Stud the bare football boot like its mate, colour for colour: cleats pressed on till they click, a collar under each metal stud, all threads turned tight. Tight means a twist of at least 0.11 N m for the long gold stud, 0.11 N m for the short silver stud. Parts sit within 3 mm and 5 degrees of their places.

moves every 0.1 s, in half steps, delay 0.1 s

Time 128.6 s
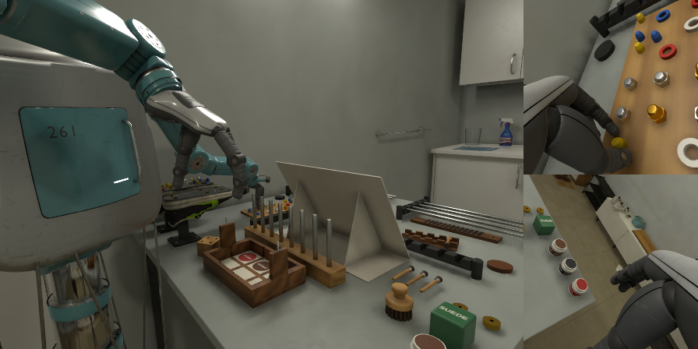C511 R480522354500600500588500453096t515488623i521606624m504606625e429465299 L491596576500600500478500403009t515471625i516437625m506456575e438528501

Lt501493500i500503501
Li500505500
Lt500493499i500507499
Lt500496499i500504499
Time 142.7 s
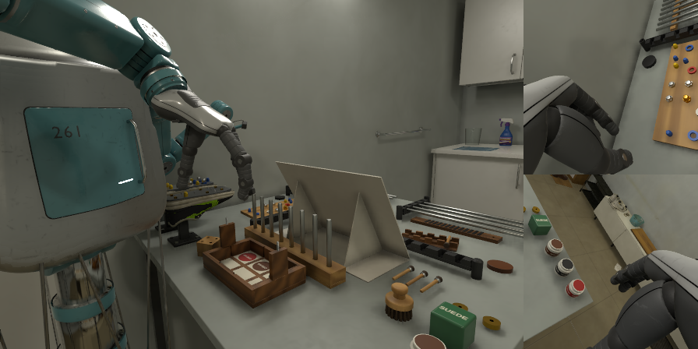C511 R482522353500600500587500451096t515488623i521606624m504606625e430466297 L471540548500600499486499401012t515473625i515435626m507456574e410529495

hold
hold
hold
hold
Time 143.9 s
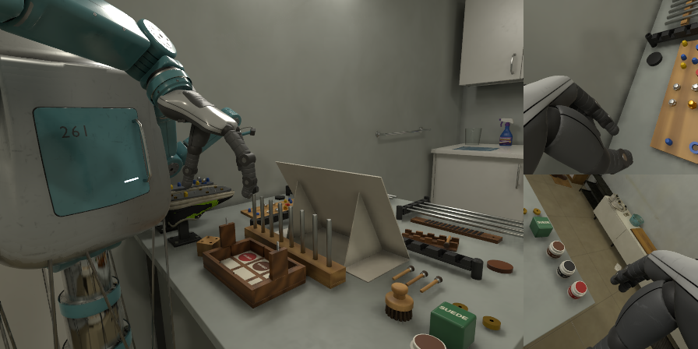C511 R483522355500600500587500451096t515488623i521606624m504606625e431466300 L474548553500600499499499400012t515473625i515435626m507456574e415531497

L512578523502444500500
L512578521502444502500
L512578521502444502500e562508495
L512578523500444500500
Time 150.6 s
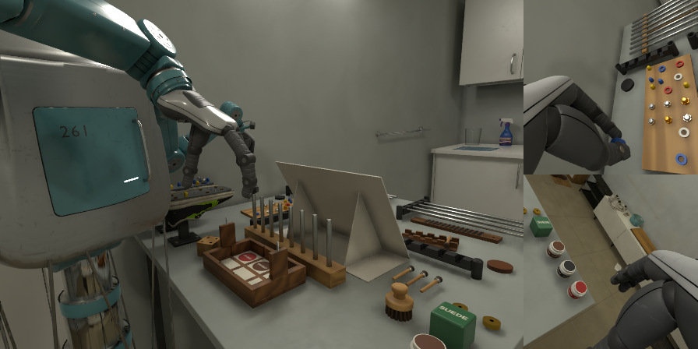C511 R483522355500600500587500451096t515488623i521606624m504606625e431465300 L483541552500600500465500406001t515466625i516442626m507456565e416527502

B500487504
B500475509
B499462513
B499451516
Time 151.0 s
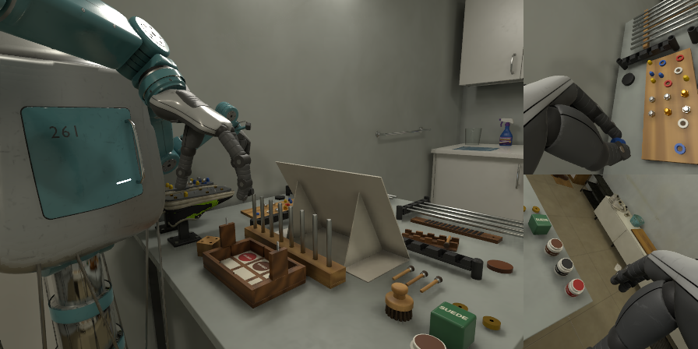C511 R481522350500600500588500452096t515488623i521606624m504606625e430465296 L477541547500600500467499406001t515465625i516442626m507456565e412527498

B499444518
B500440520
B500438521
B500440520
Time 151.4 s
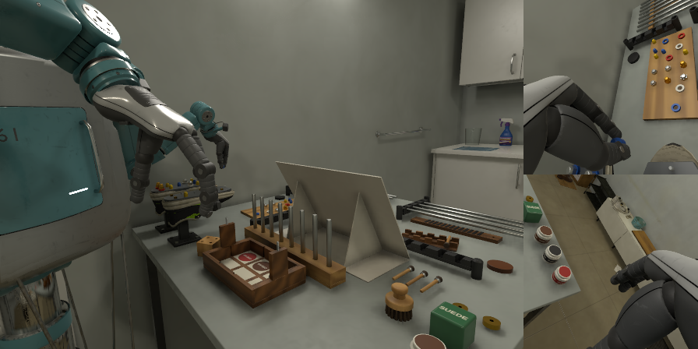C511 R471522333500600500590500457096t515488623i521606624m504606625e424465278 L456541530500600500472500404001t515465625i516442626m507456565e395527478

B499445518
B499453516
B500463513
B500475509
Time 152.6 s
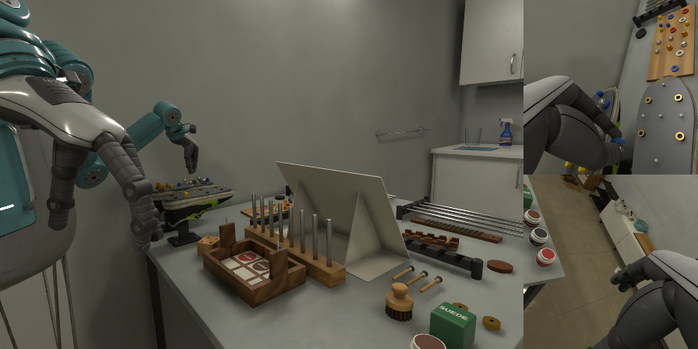C511 R462522314500600500593500463096t515488623i521606624m504606625e418465253 L435541509500600500479500402001t515465625i516442626m507456565e375527451

L503512494500510500500
L507524485500522500500
L507530483500528500500
L505532488500530500500
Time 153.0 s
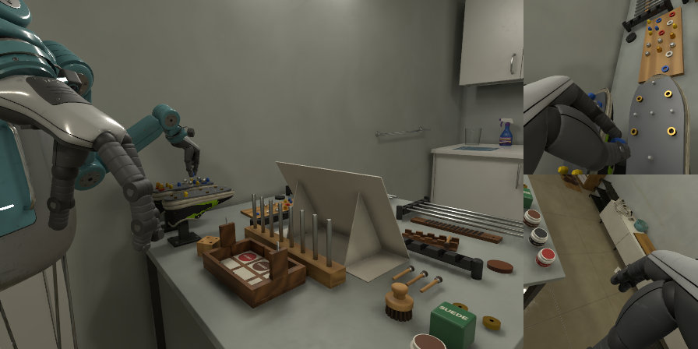C511 R462522314500600500593500463096t515488623i521606624m504606625e418465253 L435544507500600500469500405001t515465625i516442626m507456565e374528449

L503536494500522500500
L502538496500512500500
L500524498
hold
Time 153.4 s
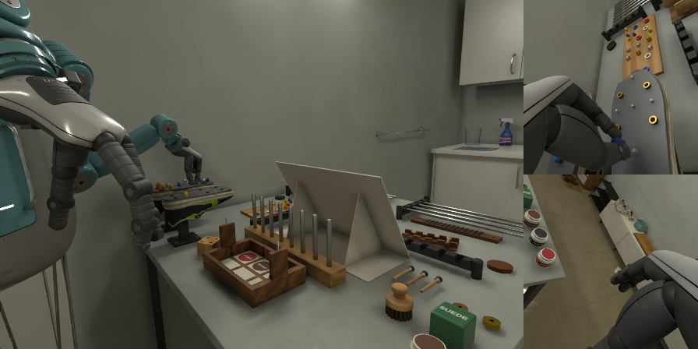C511 R462522314500600500593500463096t515488623i521606624m504606625e418465253 L436551506499600500457500410001t515465625i516442626m507456565e370529445

L500500500
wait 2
L504512500
L506522498
L504524498
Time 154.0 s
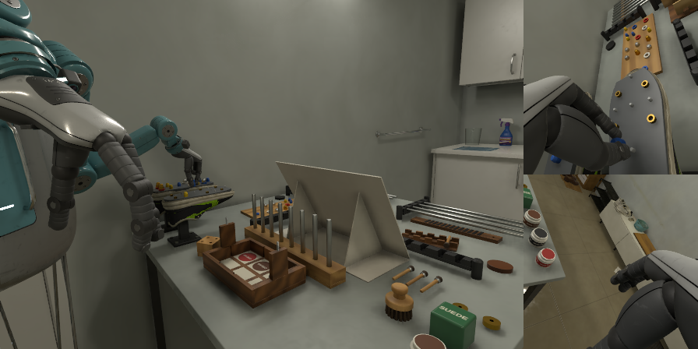C511 R462522314500600500593500463096t515488623i521606624m504606625e418465253 L436552506500600500457500410001t515465625i516442626m507456565e370529444

L502518498
L500512500
L500508500
L500508500
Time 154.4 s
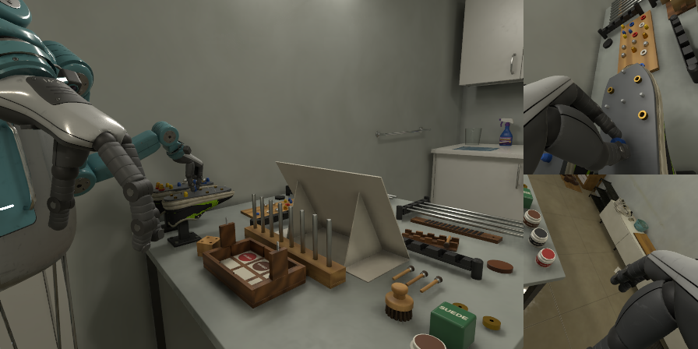C511 R462522314500600500593500463096t515488623i521606624m504606625e418465253 L437556505500600500457500410001t515465625i516442626m507456565e370531443

L500506500
L500506500
Lt500494498i501506498
Lt500498499i500502499
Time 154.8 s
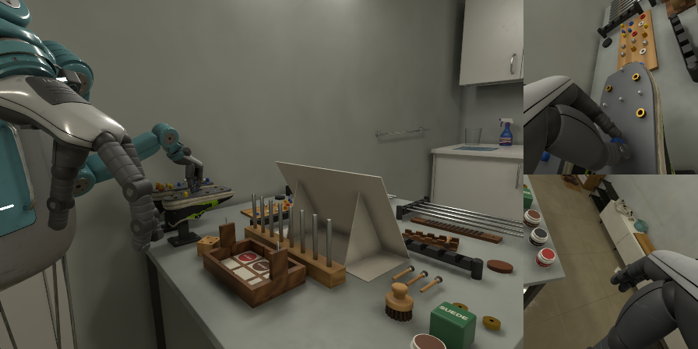C511 R462522314500600500593500463096t515488623i521606624m504606625e418465253 L437557505500600500457500410001t516466625i516443626m507456565e370531442

Lt500501500i500499500
Lt500501500i500498500
Lt500502500i500498500
Lt500502500i499497500
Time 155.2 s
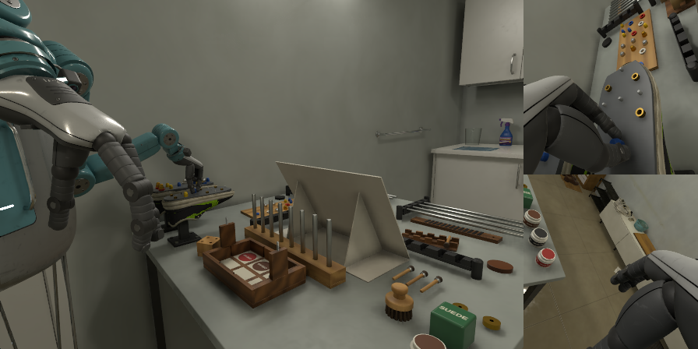C511 R462522314500600500593500463096t515488623i521606624m504606625e418465253 L437558505500600500457500410003t515467625i516441626m507456565e370531442

Lt500505500i499494500m500500501
Lt500503500m500502504
Lm500502504
Lt500499500i500499500m500502504
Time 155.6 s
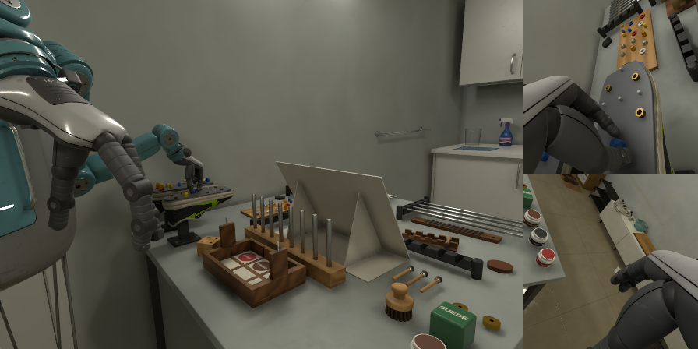C511 R462522314500600500593500463096t515488623i521606624m504606625e418465253 L437558505500600500457500410009t515471625i515436626m507456567e370531442

Lm499500502
L500490502i500501499m499500502
L500480502m500500502
L502476506m500500502
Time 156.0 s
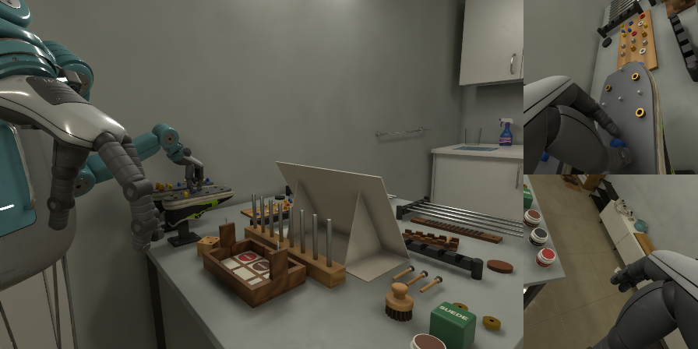C511 R462522314500600500593500463096t515488623i521606624m504606625e418465253 L437557505500600500457500410008t515470625i515436626m506458571e370531443

L503480512m500499502
L504486520
L506494522
L503498514m500499501
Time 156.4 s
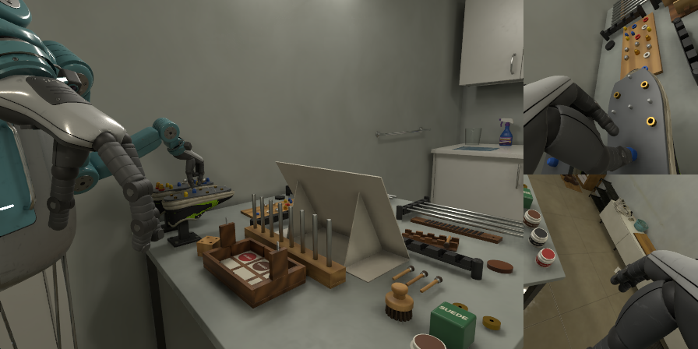C511 R462522314500600500593500463096t515488623i521606624m504606625e418465253 L437553508500600500457500410008t515470625i515436625m506457573e371529446

Lm500499501
hold
L500500500
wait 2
L500504500
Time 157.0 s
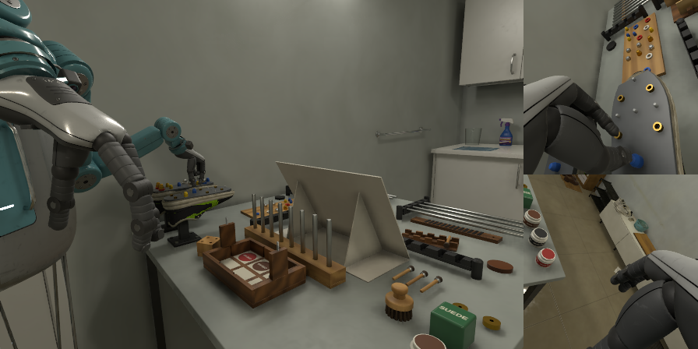C511 R462522314500600500593500463096t515488623i521606624m504606625e418465253 L438553510500600500457500410009t515470625i515436625m506456574e372529447

L500510500
L500516500
L498518500
L496524502t500500499
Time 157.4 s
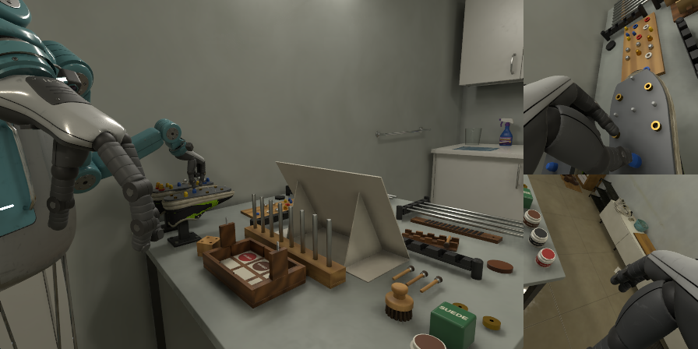C511 R462522314500600500593500463096t515488623i521606624m504606625e418465253 L438554510500600500457500410009t515470625i515436625m506456574e372529446

L494532504
L494534504
L494536502
hold
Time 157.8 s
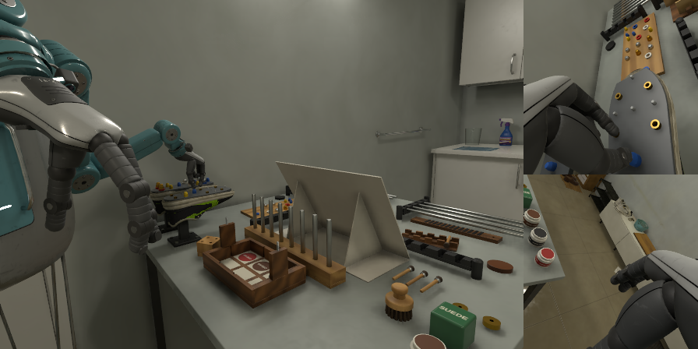C511 R462522313500600500593500463096t515488623i521606624m504606625e418465253 L438554510501600500456500410009t516470623i515436625m506456574e372529446

L496536504
Lt499500501
hold
Lt498499502
L496528502
L498514500
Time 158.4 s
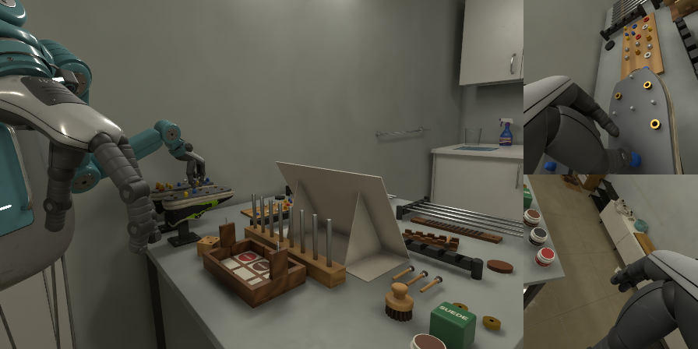C511 R462522313500600500593500463096t515488623i521606624m504606625e418466253 L438554510500600500456500410009t516471624i515436625m506456574e372529446

L500502502
L502494502
L502482500t499502500i500498500
L502468500
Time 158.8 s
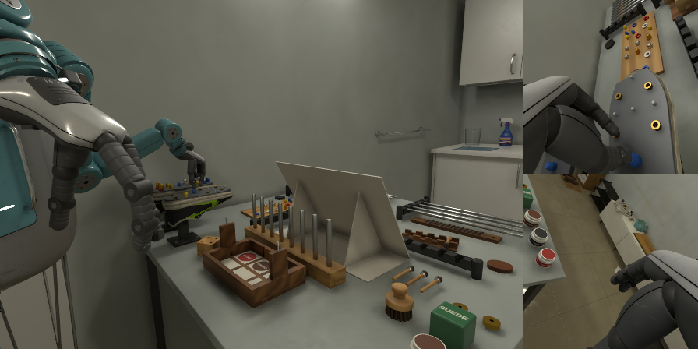C511 R462522314500600500593500463096t515488623i521606624m504606625e418466253 L438554510499600499457499410009t514470625i515436625m506456574e372529447

L506462501502504500500t501502499
L510458505500506500500
L513458507500506500500
L510462505500504500500
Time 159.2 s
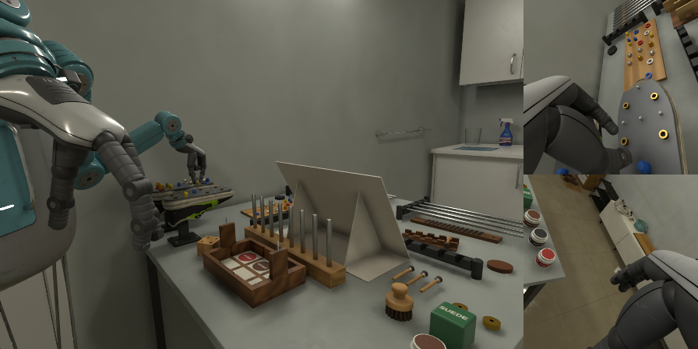C511 R462522314500600500593500463096t515488623i521606624m504606625e418465253 L439546510500600500455500411011t515472625i515434625m506456574e373527450

L508474503
L504488502500502500500
hold
hold
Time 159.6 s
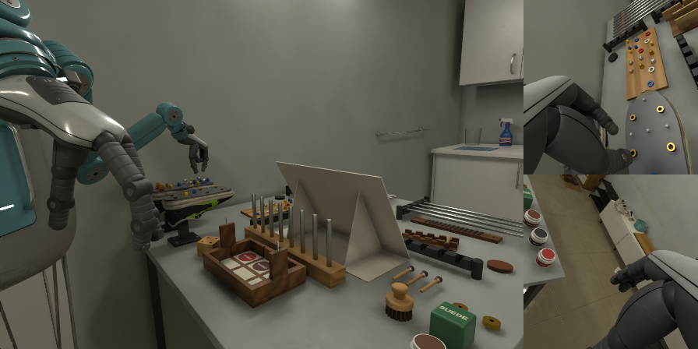C511 R462522314500600500593500463096t515488623i521606624m504606625e418465253 L441541511500600500453500412012t515472624i515434625m506456574e375525454

B500501500
B499506497
B497516493
B494527488
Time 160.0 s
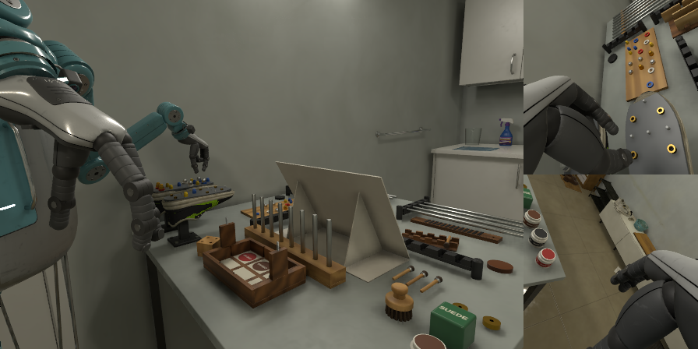C511 R462522314500600500593500463096t515488623i521606624m504606625e418465254 L442540512500600500452500412012t515472624i515434625m506456574e375525454

B492538484
B491547479
B490555476
B489560474
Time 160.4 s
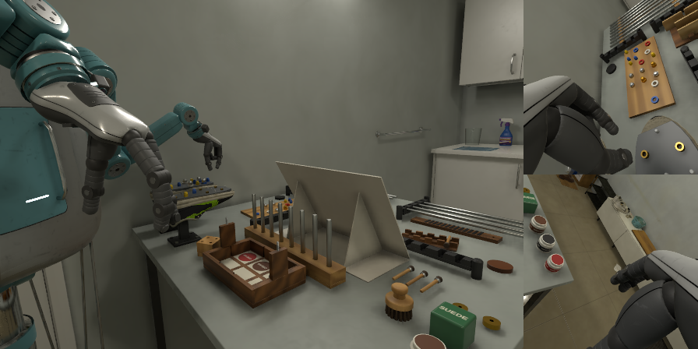C511 R463522327500600500591500458096t515488623i521606624m504606625e416465267 L454541525500600500447500415012t515472624i515434625m506456574e383525469

B488563473
B488564472
B488563472
B489560473
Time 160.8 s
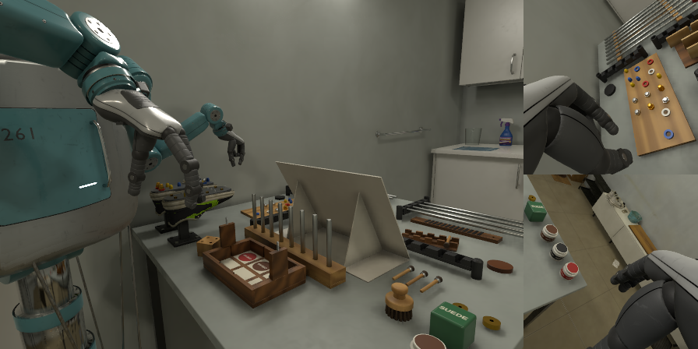C511 R467522348500600500587500450096t515488623i521606624m504606625e415465290 L474541546500600500440500420012t515472624i515434625m506456574e399525495

B490555475
B491548479
B492539483
B494530487
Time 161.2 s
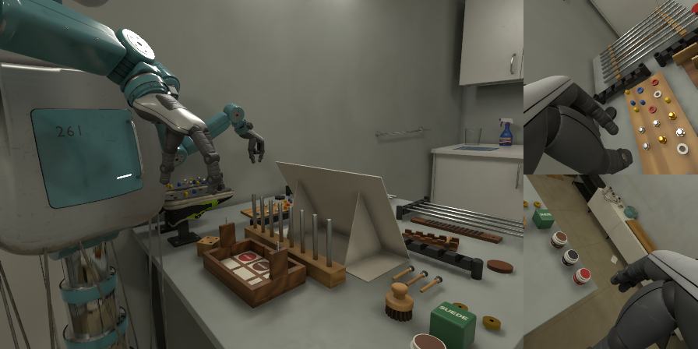C511 R471522364500600500583500444096t515488623i521606624m504606625e415465311 L493541561500600500435500424012t515472624i515434625m506456574e414525517

B497519491
B499508496
hold
hold
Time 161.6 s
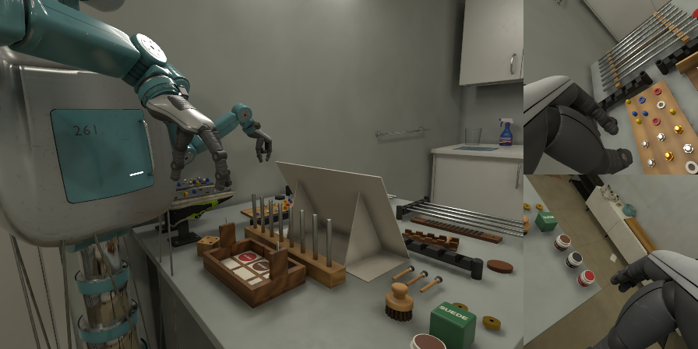C511 R473522368500600500582500442096t515488623i521606624m504606625e415465319 L499541565500600500433499426012t515472624i515434625m506456574e421524524

hold
hold
hold
hold
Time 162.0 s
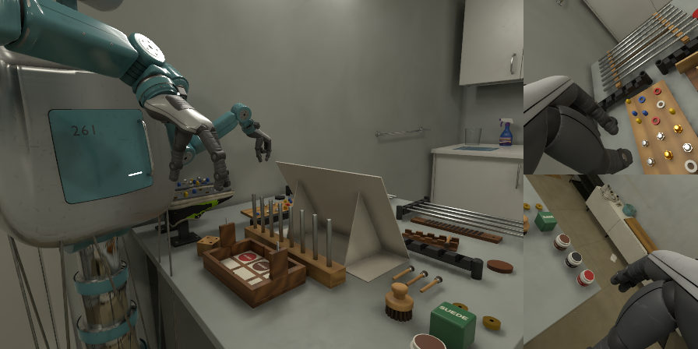C511 R473522368500600500582500443096t515488623i521606624m504606625e415465319 L498541565500600500433500426012t515472624i515434625m506456574e421525524

hold
L514512505
L531526511500502500500
L546548516500506500500
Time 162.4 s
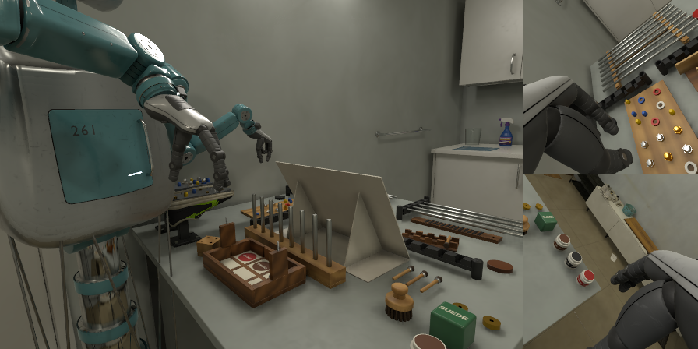C511 R472522368500600500582500443096t515488623i521606624m504606625e415465319 L500543565500600500433500426012t515472624i515434625m506456574e421525524

L549566516500508500500
L551578516500510500500
L554582518502512498500
L554586518502512498500
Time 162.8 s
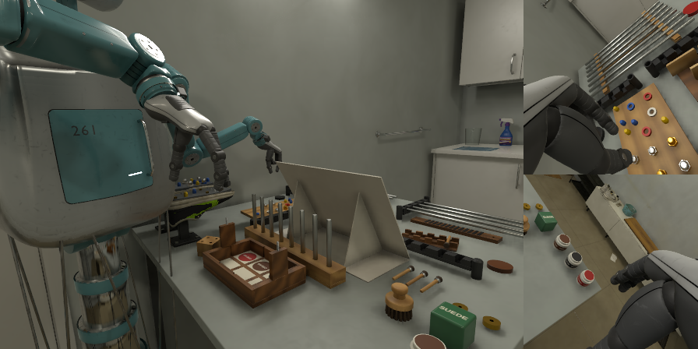C511 R472522368500600500582500443096t515488623i521606624m504606625e415465319 L510556569499600499429499430012t515472624i515434625m506456574e428526524

L554588518500512498500
L556588519500512498500
L556586519502512498500
L552578518502510500500
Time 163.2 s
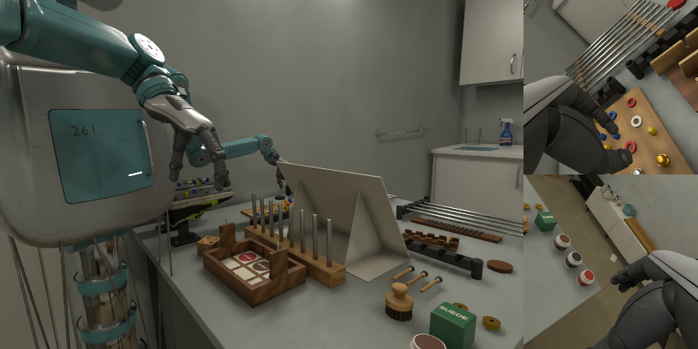C511 R472522368500600500582500443096t515488623i521606624m504606625e415465319 L522575573500600499423499437012t515472624i515434625m506456574e438526523

L545568514500508500500
L541552513500506498500
L533538511
L519520506
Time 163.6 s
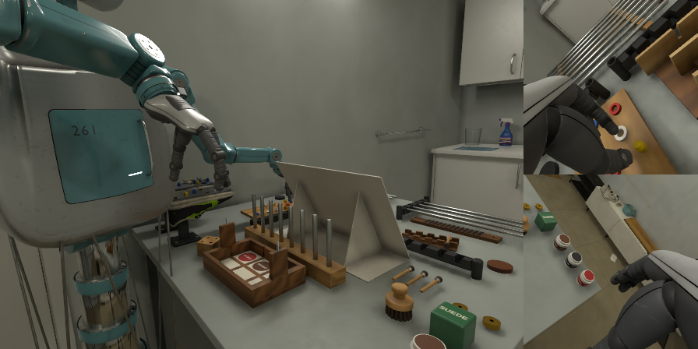C511 R472522368500600500582500443096t515488623i521606624m504606625e415465319 L531588576500600499419500441012t515472624i515434625m506456574e452524523

L506506501
hold
hold
hold
L497504492
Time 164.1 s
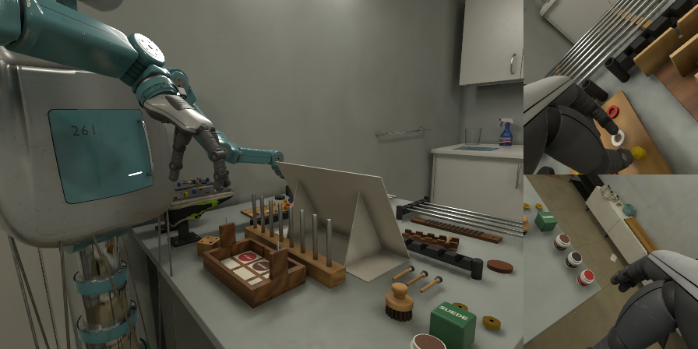C511 R472522368500600500582500443096t515488623i521606624m504606625e415465319 L533589576500600500419500441012t515472624i515434625m506456574e456522522

L493506485
L493512489
L498518496
L502522500
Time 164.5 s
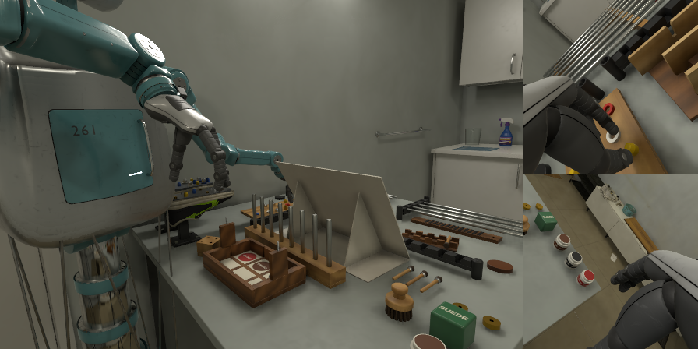C511 R472522368500600500582500443096t515488623i521606624m504606625e415465319 L531591574500600500419500441012t515472624i515434625m506456574e454524521

L500522500
L500518500
L500514500
L500510500
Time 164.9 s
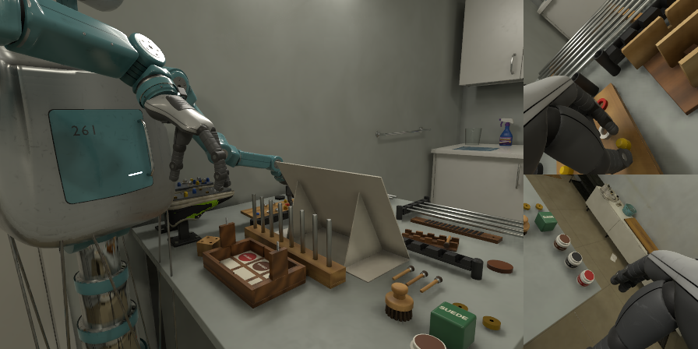C511 R472522368500600500582500443096t515488623i521606624m504606625e415465319 L532595574500600500419500441012t515472624i515434625m506456574e457524520

L500508500
hold
hold
hold
